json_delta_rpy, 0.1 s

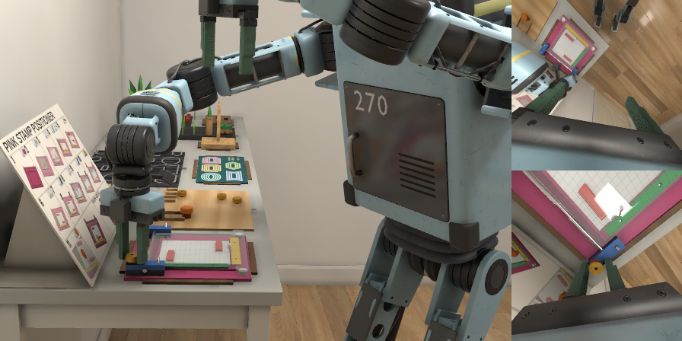R 539 -180 866, 0 0 -100, -51 86 0, 30. L 430 -43 1228, 0 0 -100, 0 100 0, 110. Base. Camera 979 879 1325, -54 -81 -25, -84 55 4

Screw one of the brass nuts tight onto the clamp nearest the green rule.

{"right": {"rotation": {"roll": 0.0, "pitch": 0.0, "yaw": 12.3}}}
